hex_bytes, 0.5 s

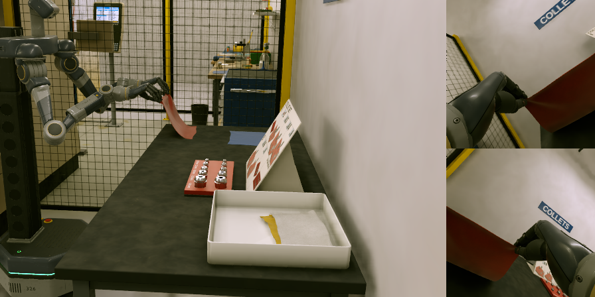R -290 375 2148, 82 57 3, 57 -82 1, 0, tips 15 43 125, 23 52 126, 4 50 125, -13 47 122, -27 49 109. L -281 376 2366, 81 58 -10, -57 82 7, 0, tips 16 -41 125, 22 -51 126, 4 -48 126, -13 -47 121, -27 -49 109. Base. Camera 554, 1 27 96, 100 -2 0

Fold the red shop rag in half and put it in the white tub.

733A6B5EAA327E4800FFF8008008008008008008008008008008008008008008008E55786125DD7E27F5FFF800800800800800800800800800800800800800800800800800800
